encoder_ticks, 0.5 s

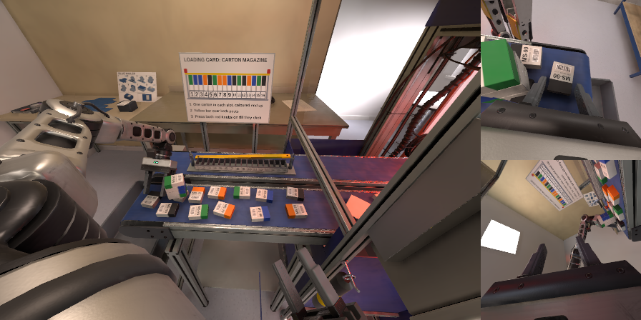R joints 17 45 -83 132 -103 -28 56, 252 43 1055, 47 84 26, -24 40 -88, 57. L joints 90 74 -130 62 117 -100 7, 241 530 923, -64 -31 -71, -44 90 0, 56. Torso joints 486. Base. Head 36 38. Camera 110 51 1372, 64 46 -61, 59 -81 0
2242,2557,1104,3549,872,1730,2690,57,3075,2885,569,2759,3380,907,2128,56,486,0,0,2048,2457,2480

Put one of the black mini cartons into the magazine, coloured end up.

2242,2557,1104,3549,872,1729,2690,57,3066,2884,569,2760,3383,916,2127,40,486,0,0,2048,2456,2480
